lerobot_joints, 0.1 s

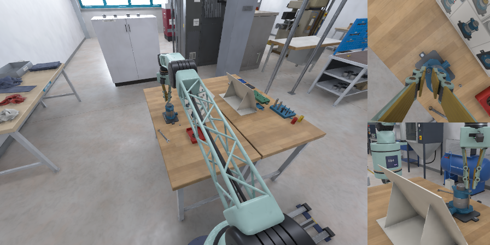R joints 3 74 31 0 75 -136, 1130 -48 173, 0 0 -100, -72 -69 0, 18. Torso joints 281. Camera 59 182 858, 70 -25 -66, -34 -94 0
{"j1.pos": 2.5, "j2.pos": 73.6, "j3.pos": 31.3, "j4.pos": 0.1, "j5.pos": 75.2, "j6.pos": -136.3, "grip.pos": 10, "t1.pos": 280.8}

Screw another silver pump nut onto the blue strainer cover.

{"j1.pos": 2.5, "j2.pos": 73.8, "j3.pos": 31.0, "j4.pos": 0.1, "j5.pos": 75.4, "j6.pos": -149.8, "grip.pos": 10, "t1.pos": 280.8}
